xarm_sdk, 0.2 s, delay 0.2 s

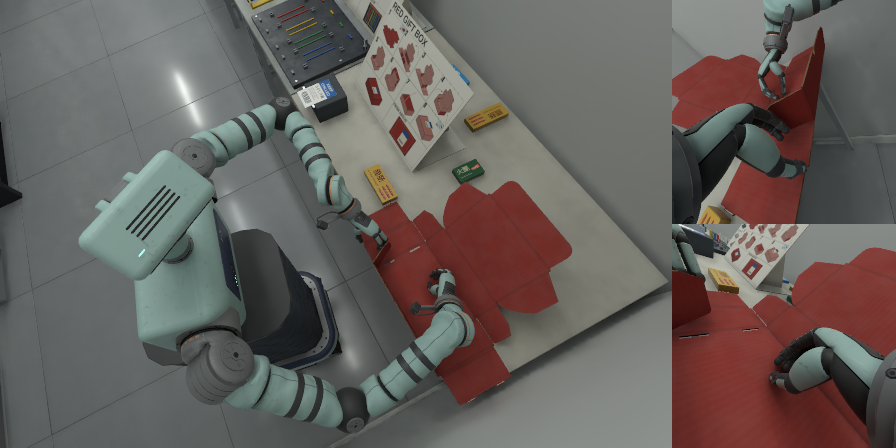R 565 -151 866, -19 39 -90, 74 66 13, 10, tips 13 29 103, 18 52 105, 4 52 104. L 440 -1 885, -2 -23 -97, -74 65 -14, 43, tips 13 -11 105, 18 -67 105, 3 -66 106. Base. Camera 350 -337 1859, 1 40 -92, 95 -29 -11
right.set_servo_cartesian([564.5, -150.8, 865.9, 171.9, -24.5, 135.2])
right.set_gripper_position(109)
right.move_thumb(13.1, 29.2, 103.4)
right.move_index(17.7, 52.0, 105.3)
right.move_middle(3.6, 52.3, 103.7)
left.set_servo_cartesian([440.0, -0.8, 885.3, -171.8, -10.4, -132.7])
left.set_gripper_position(453)
left.move_thumb(12.6, -11.0, 104.7)
left.move_index(17.5, -67.3, 105.2)
left.move_middle(3.1, -65.9, 105.7)
base.move(0.0, 0.0, 0.0)

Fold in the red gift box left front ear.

right.set_servo_cartesian([562.9, -151.5, 858.0, 172.6, -24.7, 134.8])
right.set_gripper_position(181)
right.move_thumb(12.1, 22.5, 105.4)
right.move_index(17.7, 52.3, 105.4)
right.move_middle(2.6, 53.9, 107.2)
left.set_servo_cartesian([465.9, -46.8, 892.0, -174.2, -3.2, -152.5])
left.set_gripper_position(459)
left.move_thumb(12.7, -11.1, 104.8)
left.move_index(18.0, -67.5, 105.7)
left.move_middle(3.2, -67.8, 105.2)
